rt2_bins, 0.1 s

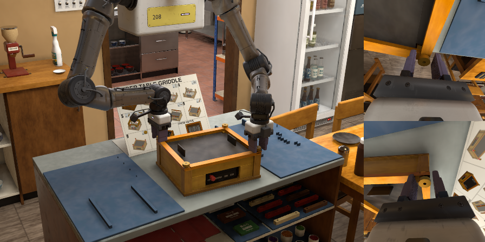R 162 -103 131, 1 1 -100, -100 -2 -1, 36. L 433 166 132, 0 0 -100, 3 100 0, 36. Base. Camera 1552 -826 846, -79 47 -38, 51 86 0

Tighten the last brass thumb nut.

0 128 129 127 128 128 167 157 128 128 128 128 128 172 157 128 128 128
